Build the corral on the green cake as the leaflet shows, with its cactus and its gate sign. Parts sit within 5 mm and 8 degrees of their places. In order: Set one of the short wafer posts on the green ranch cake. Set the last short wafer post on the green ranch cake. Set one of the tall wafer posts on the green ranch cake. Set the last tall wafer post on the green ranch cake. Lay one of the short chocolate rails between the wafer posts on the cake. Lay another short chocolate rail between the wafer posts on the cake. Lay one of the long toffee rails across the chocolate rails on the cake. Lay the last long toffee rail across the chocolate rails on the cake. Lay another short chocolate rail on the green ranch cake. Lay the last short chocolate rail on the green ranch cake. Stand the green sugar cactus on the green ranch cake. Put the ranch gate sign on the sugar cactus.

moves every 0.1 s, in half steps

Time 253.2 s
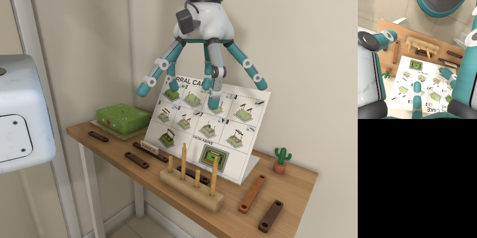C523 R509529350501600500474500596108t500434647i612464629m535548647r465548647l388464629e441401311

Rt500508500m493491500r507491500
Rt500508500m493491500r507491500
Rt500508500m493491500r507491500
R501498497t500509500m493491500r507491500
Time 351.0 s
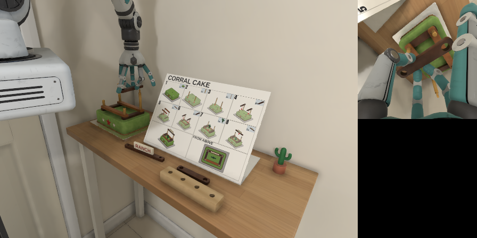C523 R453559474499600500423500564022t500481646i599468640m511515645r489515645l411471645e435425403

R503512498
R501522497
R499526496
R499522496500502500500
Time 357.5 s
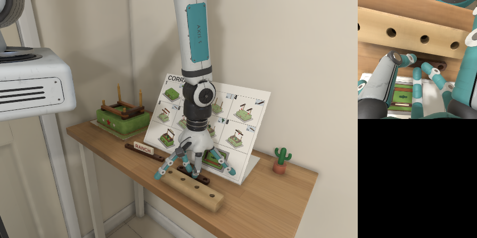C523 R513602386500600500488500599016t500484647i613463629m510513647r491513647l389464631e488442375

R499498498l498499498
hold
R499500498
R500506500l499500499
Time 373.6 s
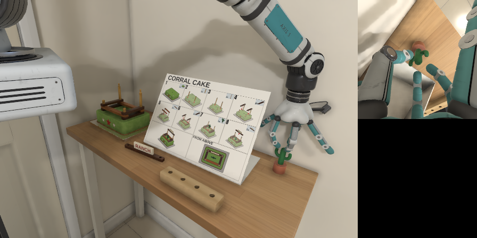C523 R588584400503600503422504438036t500474647i611464631m515521646r485521647l387464629e502470370

hold
R498500497t500502500i502499498m499499500r501498500
R495510496502502499500t500506500m497496500r503495500
R492520496t500509500m495493500r505493500
R493522497t500510500m494492500r506491500
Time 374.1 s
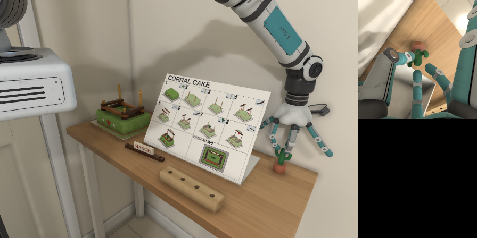C523 R587587399504600503421505438027t500480647i611464631m513518647r487518647l387464629e502471370

R496520498t500506500m497496500r504495500
R499514498t500504500m497495500r504495500
R499508498t500502499m499498499r502498499
Rt500506496i499500500m497496497r503496497l502501502
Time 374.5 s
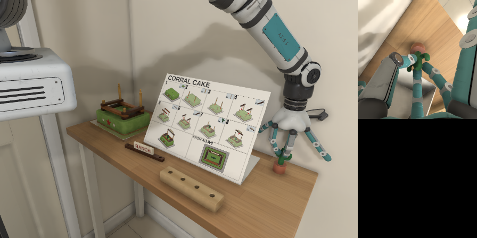C523 R587590399504600503422505438015t500485648i611464631m510513647r491512648l387464629e502473370

R497502499t500509495i496501504m496495496r504495496l505501504
Ri493502505r504495496l506502505
Rt500507496i494502505l506502505
R499494498i494502505l506502505
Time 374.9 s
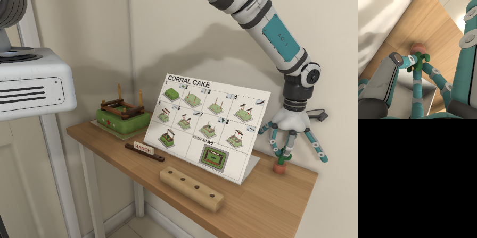C523 R587590399504600503421505438014t500486646i605466636m510513646r491512647l392465633e502473370

R499484498i494502504l506502505
R499468498i496501503l506502504
R496456498i497501502l506502504
R498442497500502500500i497501502l507502504
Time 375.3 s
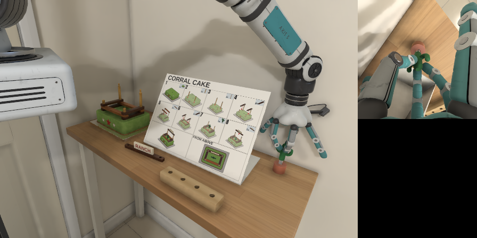C523 R587586399504600503422505438014t500486646i600467640m510513646r491512646l399467639e502469370

R497428495i499500501l507502504
R492404491500504500500i499500500l507502504
R485386488
R475376491499500503500l505502503
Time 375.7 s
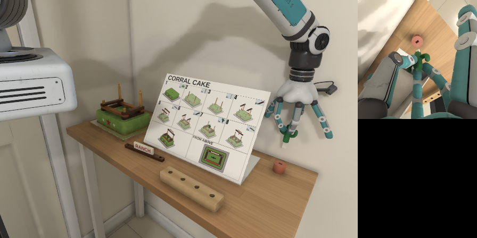C523 R586565398504600503420505440014t500486646i597468642m510513646r491512646l408470643e497454368

R465378494499496503500i497501502
R457396500498490501500i495502503
R451418506497484502500
R447438511497476502500i498501501
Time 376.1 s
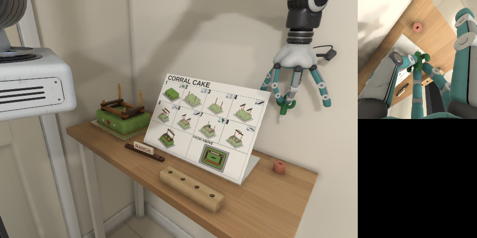C523 R577543398503600502424504435014t500486646i593470644m510513646r491512646l411471645e487437366

R443452516498472501500
R442464517498470501500i499500500
R440474518498470501500
R433480525498464501500i498501501
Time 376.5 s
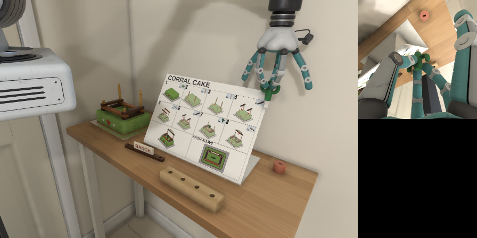C523 R565535402503600501441503420014t500486646i592470644m510513646r491512646l411471645e478427367

R424484531498456501500
R414488540498450501500
R408492546498446501500
R406496550498444501500
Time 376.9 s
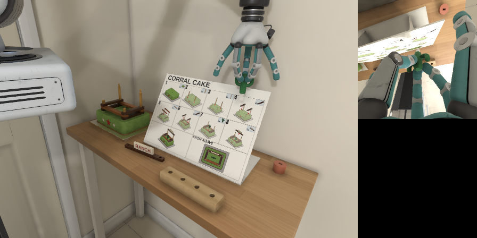C523 R547533410502600501474501404014t500486646i590471645m510513646r491512646l411471646e467419369

R408500554498442501500
R411502557498442504500
R413504560498444504500
R416506561499444503500
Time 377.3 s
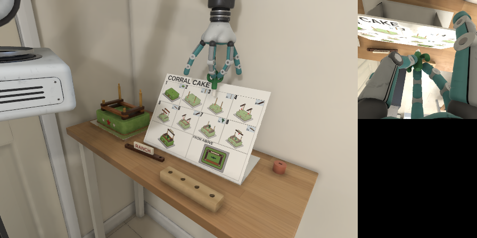C523 R527534423501600499517499401014t500486646i590471645m510513646r491512646l411471646e458415373

R417508562501444502500
R417510562499444503500
R417512562499444503500
R416516561499444503500
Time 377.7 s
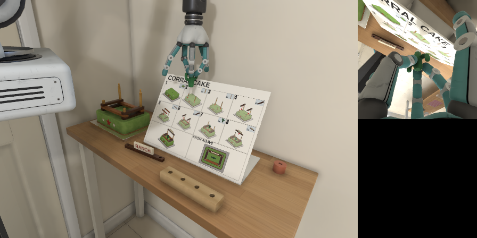C523 R509536438500600498557499418014t500486646i590471645m510513646r491512646l411471646e452414378

R416518558499442503500
R418518557501442502500
R417520555502442503500
R414524552501442504500
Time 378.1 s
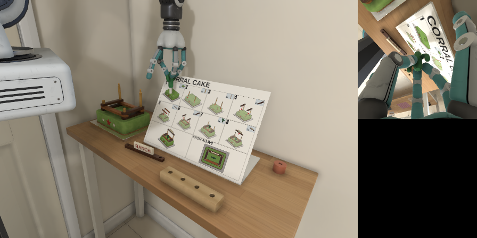C523 R493540449500600498584499445014t500486646i590471645m510513646r491512646l411471646e446415385

R416526551499442503500
R415530549499440503500
R417530548502440503500
R416532546502440503500
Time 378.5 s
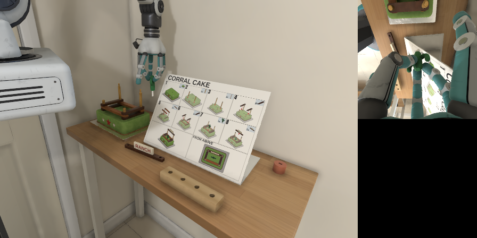C523 R472548462499600497600501493014t500486646i590471645m510513646r491512646l411471646e441419393

R417534545502440503500
R418538547501440504500
R420540546501440504500
R422542545502440503500
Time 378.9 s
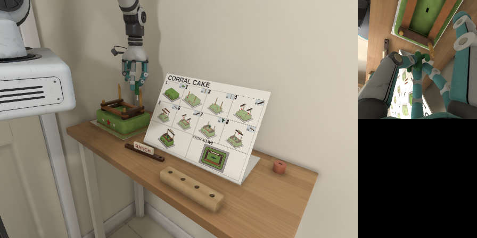C523 R454556473498600496592503538014t500486646i590471645m510513646r491512646l411471646e436425403

R423544544502442503500
R431544541502448503500
R443542533502456503500
R463534520502470503500
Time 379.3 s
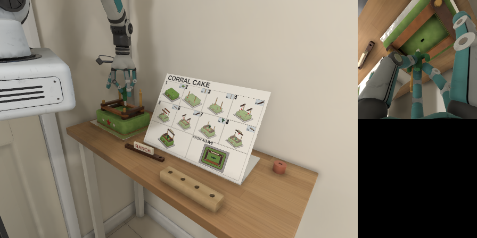C523 R439566482498600496570504571014t500486646i590471645m510513646r491512646l411471646e430433412

R481526510501482502500
R491512504
hold
hold
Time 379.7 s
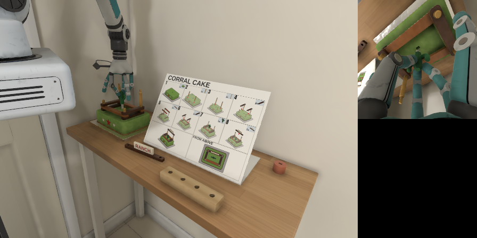C523 R436570484497600496564505577014t500486646i590471645m510513646r491512646l411471646e429436414

Rt500506497i499500500m496494496r503495497
hold
hold
hold
